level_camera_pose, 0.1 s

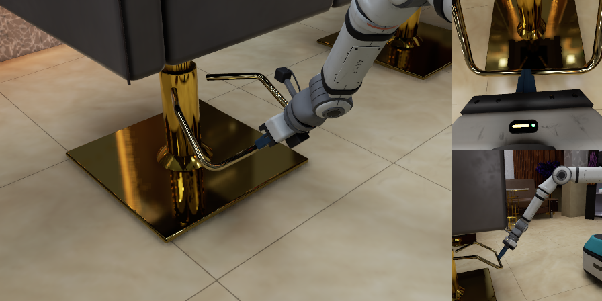R 62 603 947, -52 73 45, 71 6 71, 0. Camera 791, -1 55 84, 100 3 0
R515651487448573545571506571000

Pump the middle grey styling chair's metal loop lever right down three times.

R515659487450574544571506570000
